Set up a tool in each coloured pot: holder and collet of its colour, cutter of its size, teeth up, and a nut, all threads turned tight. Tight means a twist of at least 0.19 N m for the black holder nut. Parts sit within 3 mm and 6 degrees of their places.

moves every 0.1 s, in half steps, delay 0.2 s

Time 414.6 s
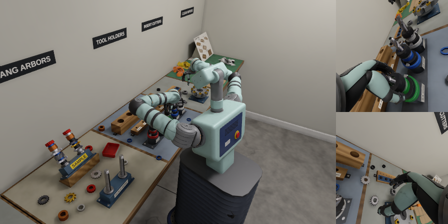C533 R544692653500600500455500589058t513504604i520574606m505574605e627667624 L512718586501600500547499412054t513494605i520428605m506428606e470663512

L501496497499404503500
L502494496499440503500
L502494496500478500500
hold
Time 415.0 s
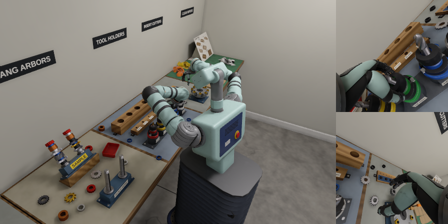C533 R544692653500600500455500589058t513504604i520574606m505574605e627667624 L512718586500600500596500472054t513494605i520428605m506428606e490649525

hold
hold
hold
L501496497500502500500t500495500i500505500m500505500
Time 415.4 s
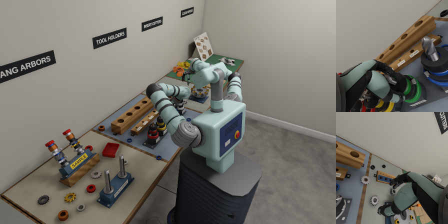C533 R544692653500600500455500589058t513504604i520574606m505574605e627667624 L511718586500600500597500477054t513494605i520428605m506428606e490649525

L501496497500506500500
L501498497500510500500t500495500i500505500m500505500
L500498496500514500500t500496500i500499500m500501500
L501496497500524500500t499500500i500501500
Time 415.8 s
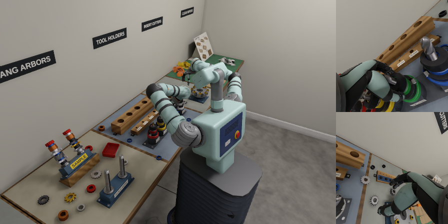C533 R544692653500600500455500589058t513504604i520574606m505574605e627667624 L512718586500600500597500475048t513491605i520431605m506431606e490649525

L501496497500540500500t500492499i500504500m500504499
L501498497500564500500t500484498i499509499m500509498
L500498496500586500500t501479496i499511499m500512497
L500498496501596497500
